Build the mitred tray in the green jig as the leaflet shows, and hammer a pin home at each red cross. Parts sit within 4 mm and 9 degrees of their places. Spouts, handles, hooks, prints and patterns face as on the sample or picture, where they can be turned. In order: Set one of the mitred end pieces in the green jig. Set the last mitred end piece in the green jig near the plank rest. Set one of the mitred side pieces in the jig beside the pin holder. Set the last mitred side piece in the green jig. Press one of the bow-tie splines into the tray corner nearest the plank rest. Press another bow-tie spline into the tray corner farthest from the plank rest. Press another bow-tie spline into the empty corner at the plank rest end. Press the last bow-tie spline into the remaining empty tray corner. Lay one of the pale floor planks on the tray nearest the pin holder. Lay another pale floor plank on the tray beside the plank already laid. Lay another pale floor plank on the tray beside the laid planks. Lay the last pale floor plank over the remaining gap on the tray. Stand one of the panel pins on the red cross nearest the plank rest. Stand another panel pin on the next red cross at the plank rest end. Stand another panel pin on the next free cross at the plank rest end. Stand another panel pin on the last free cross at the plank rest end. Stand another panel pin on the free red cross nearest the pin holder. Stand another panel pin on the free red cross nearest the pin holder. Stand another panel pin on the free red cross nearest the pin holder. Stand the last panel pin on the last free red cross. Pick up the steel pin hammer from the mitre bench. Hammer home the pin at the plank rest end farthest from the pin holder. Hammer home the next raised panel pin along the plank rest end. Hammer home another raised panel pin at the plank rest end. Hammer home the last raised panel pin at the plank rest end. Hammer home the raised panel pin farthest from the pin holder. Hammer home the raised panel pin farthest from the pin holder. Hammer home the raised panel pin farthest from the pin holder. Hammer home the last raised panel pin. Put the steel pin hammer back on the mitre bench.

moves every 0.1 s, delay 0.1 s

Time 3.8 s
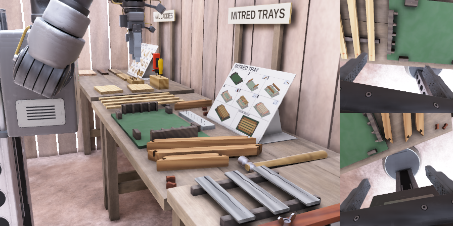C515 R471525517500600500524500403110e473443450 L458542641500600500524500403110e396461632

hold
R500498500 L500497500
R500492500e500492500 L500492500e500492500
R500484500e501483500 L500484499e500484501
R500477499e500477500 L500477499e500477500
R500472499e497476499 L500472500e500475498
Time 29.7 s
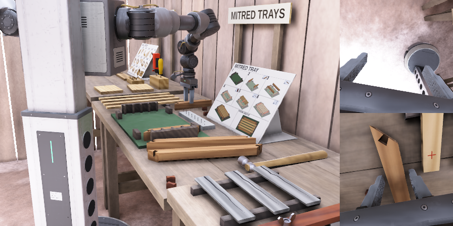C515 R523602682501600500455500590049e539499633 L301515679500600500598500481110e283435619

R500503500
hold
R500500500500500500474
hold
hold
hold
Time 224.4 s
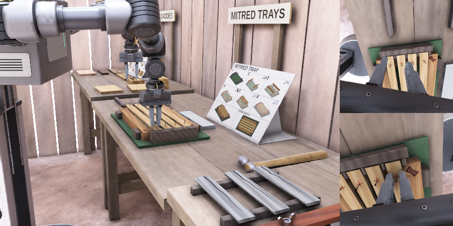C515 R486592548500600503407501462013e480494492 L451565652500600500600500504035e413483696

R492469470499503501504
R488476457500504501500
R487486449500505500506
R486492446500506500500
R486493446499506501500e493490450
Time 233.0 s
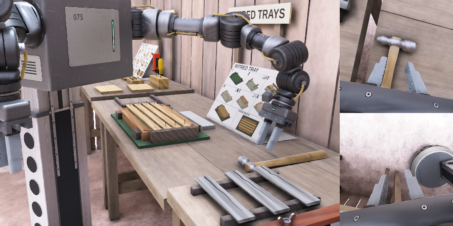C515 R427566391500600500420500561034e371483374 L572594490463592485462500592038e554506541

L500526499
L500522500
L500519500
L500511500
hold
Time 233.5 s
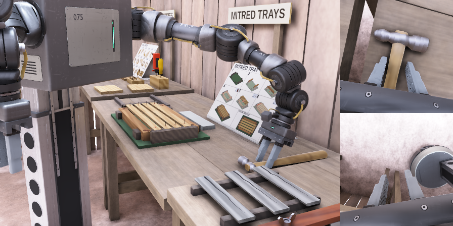C515 R427565391500600500420500561034e371483374 L573607489463592485462500592038e551516534

hold
L500499500500500500462
hold
hold
hold
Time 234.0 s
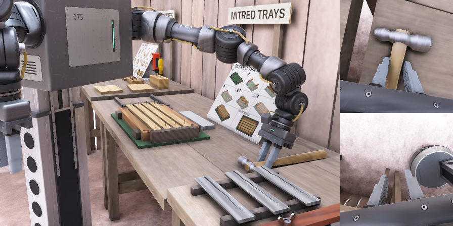C515 R427566391500600500420499561034e371483374 L573608489463592485462500592024e550517534

hold
hold
L500488501
L501474501
L501456500499499500500
L499444500
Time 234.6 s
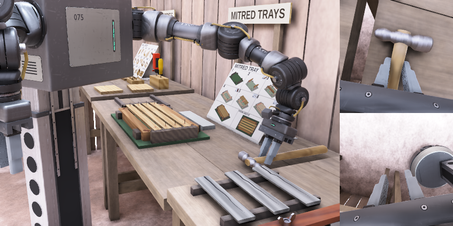C515 R427566391499600500420499561034e371483374 L573602489464592485462500592023e552513536

L498440501
L494442501e507458517
L479454505e509466531
L462466510e510476543
L450479514e509491545
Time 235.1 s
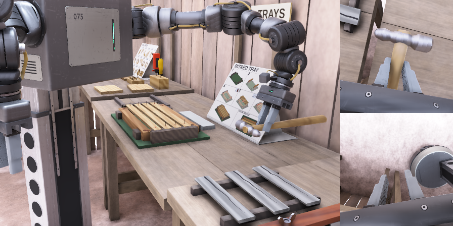C515 R427566391499600501420499561034e371483374 L568577490465592485461500592023e557495548

L444487516e506500540
L443491515e504504533
L445493513e503504525
L457493510
L469496508
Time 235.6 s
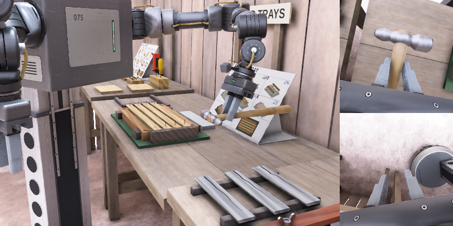C515 R427565391500600500420499561034e371483374 L540571497465592484461501592023e560494567

L483498505
L492498501
hold
L499498500
hold
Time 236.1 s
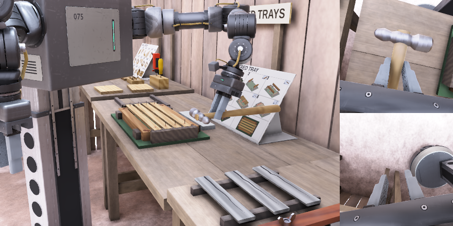C515 R427566391500600500420499561034e371483374 L534571499464592485461500592023e560495570

hold
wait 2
B496500506
B490500516
B482500529
R499498503 B474499540
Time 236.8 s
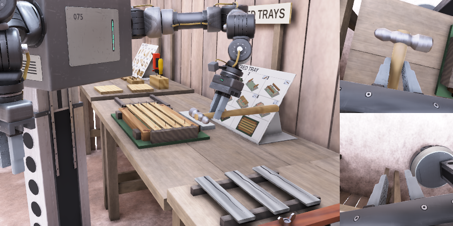C515 R429566392499600501419499558034e374483375 L533571503464592484458500591023e555495578

L498497504 B467499551
R500499502 B461498561
L499497502 B457497568
B453497574
B450496577
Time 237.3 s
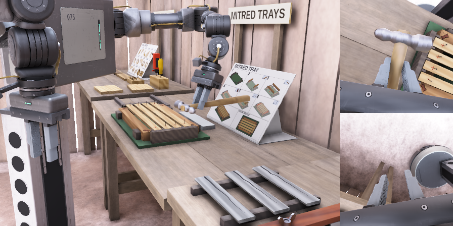C515 R439566406499600500409499542034e388483378 L521571534468592477443500582023e531495609

B449496579
B448496581
B449496577
R500500499 B451497575
B455497570
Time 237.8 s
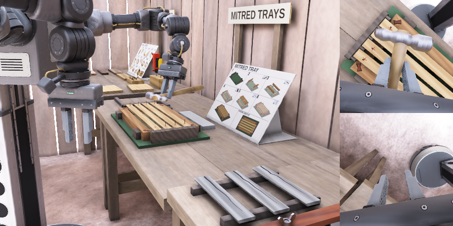C515 R449565430499600500401499515034e409483388 L491571576476592469421500562023e479495651

B459497564
R500501499 L500498499500500501500 B464498557
B470498546
B477499535
R500500498 L501498499 B485499524
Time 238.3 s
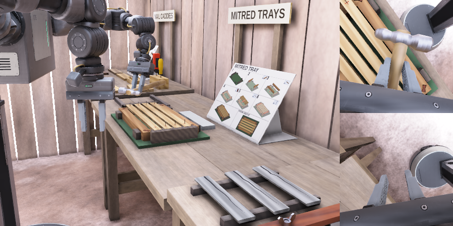C515 R452565449500600500400500492034e422483400 L460571601483592464410500543023e432495671

L502498498 B492499511
R501501498
L502498499
hold
hold
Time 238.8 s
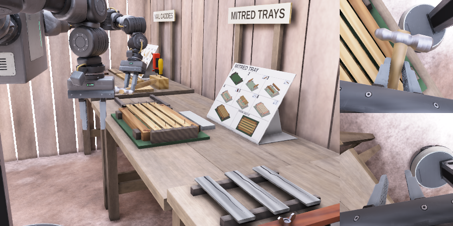C515 R452566452499600500401499488034e423483402 L454571604484592464408500539023e423495673

hold
hold
hold
hold
hold
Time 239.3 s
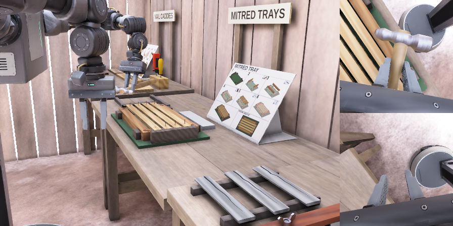C515 R452566453499600500401499488034e423483402 L454571605485592464408500539023e423495674

L499497506499496494500 B500500500
L499496512498491487500
L498495518498487481500
L498494521498486478500
L498493522498486476500
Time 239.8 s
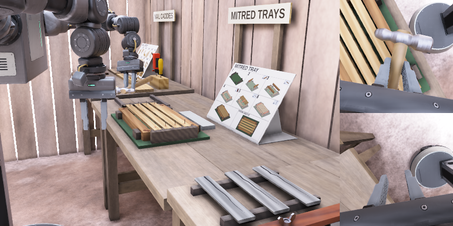C515 R452566453499600500401499488034e423483402 L454571609504593462405516528023e414496683

L498492521498486475500
L498492522499487475500
L497491523500487475500
L497490523500488475500
L497490522501489475500
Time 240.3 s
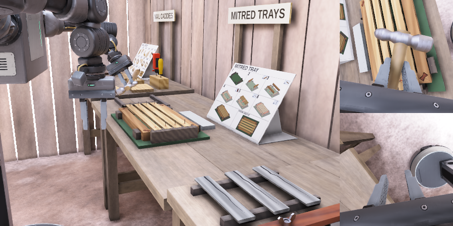C515 R452566453499600500401499488034e423483402 L453568620552579469418556506023e390503697

L497492520502491478500
L497493517502492482500
L497493515501494484500
L498494511501495486500
L499495508501497490500e471528498
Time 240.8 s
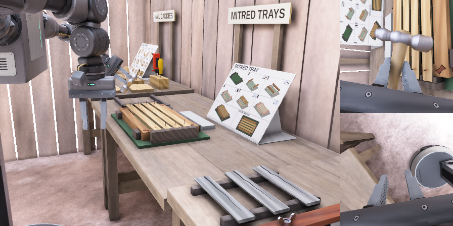C515 R452565453499600500401499488034e423483402 L452564630581556482443582496023e367515703

L499496507501498493500e474529496
L499497505501499493500e476530493
L500495503500498493500e478532491
L499495505500498493500e476533488
L498495507501497493500e476529489
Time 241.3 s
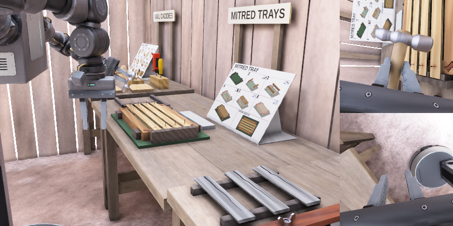C515 R452566453499600500401499488034e423483402 L451563633588545487454589496023e354529701

L498495507501497493500
L498495506501497493500
L498494509501497489500
L497491516503495481500
L494490521505493478500
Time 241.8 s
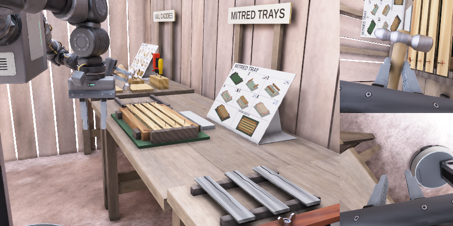C515 R452566453499600500401499488034e423483402 L451562637594533492466594496023e343541695

L493491520505492480500
L495493514503495486500
L498495506501498492500
L500496502
L500497500500500498500
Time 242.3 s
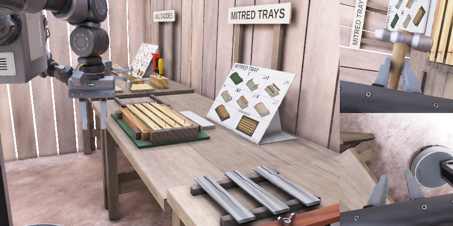C515 R452565453499600500401499488034e423483402 L448559645600507502493600502023e331554685

hold
hold
hold
L507483500495500482500
L510483502492499470500
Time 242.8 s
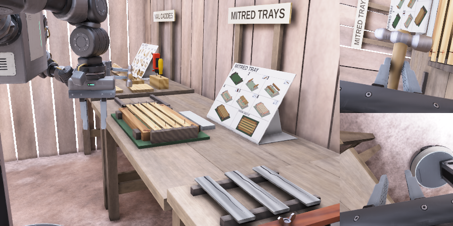C515 R452566453499600500401499488034e423483402 L448558646600505502495600502023e331554685

L500552500501499495500
L487611496511500524500
L494532498504500508500
L507423504491500477500
L504474501498500494500e504497504
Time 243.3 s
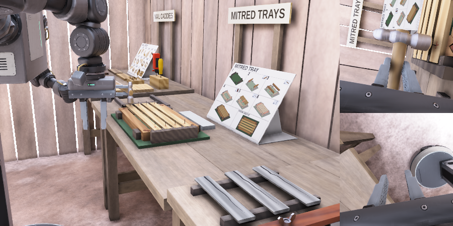C515 R452565453500600500401500488034e424483402 L448577645600498502502600502024e327564675

L490573496508500522500e494497501
L494529499503500507500e496499500
L507423505491500477500e509503501
L504473503499500494500e503497504
L491572496509501522500e493498499
